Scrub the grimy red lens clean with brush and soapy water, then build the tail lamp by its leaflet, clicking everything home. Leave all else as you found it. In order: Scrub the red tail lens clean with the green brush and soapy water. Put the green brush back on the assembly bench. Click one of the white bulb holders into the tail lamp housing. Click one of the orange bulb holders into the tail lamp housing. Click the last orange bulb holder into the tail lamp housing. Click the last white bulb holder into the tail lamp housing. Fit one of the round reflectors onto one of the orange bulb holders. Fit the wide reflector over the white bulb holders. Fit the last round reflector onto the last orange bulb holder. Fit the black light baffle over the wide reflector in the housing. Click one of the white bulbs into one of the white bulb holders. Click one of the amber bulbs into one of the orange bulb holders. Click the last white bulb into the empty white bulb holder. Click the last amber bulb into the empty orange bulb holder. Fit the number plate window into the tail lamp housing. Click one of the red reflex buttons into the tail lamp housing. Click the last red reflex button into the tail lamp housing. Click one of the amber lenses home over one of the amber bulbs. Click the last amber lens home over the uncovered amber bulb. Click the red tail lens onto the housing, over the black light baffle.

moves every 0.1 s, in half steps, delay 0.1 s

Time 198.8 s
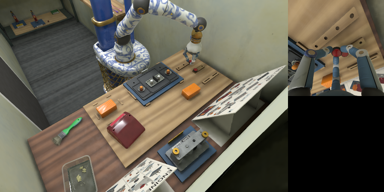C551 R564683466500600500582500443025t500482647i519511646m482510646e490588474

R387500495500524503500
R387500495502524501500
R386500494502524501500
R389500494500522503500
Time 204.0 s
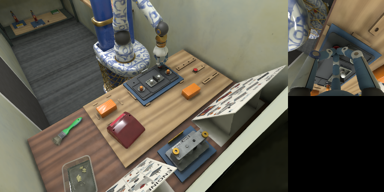C551 R522687464500600501561501421004t500490646i509505645m492505646e468577500

R500524500m498501501
R500532500t500501499i498499499m501499499
R500536500t500505498i494497497m506497497
R501500498t500509496i489494494m511494494
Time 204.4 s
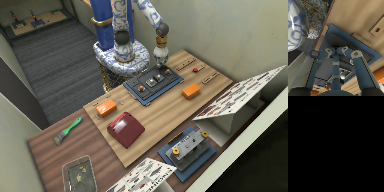C551 R522688464500600500562500421005t500489645i509505645m492505645e468577499

Rt500510496i488493494m512493494
hold
R500500500
hold
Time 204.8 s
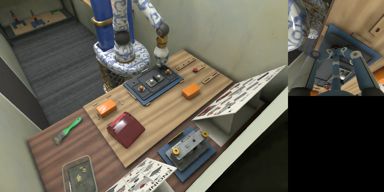C551 R523688463500600501561501421000t500493644i506503644m494503644e468577499

R500496500t500506497i491495495m508495495
R500480500t500498499i499500498m501500498
R510464500500502500500t500486502i511507502m489507502
R541466495500510500500t500479502i519511502m481512503
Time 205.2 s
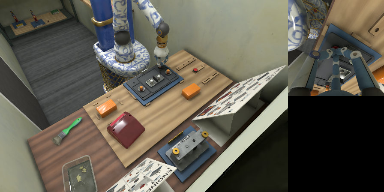C551 R523684463500600501561501421003t500489644i508504644m493504644e468577502

R574478490500518500500m482511503
R598488487500526500500
R607494489500528500500
R611498486498528499500
